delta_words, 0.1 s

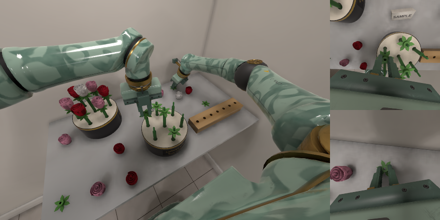R 59 490 627, -30 91 28, 66 -1 75, 17. L -69 332 278, 0 100 0, 96 0 29, 17. Base. Camera 508, 0 76 65, 100 0 0

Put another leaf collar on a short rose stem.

R up 1 close 4 L down 1 close 4 B500500500
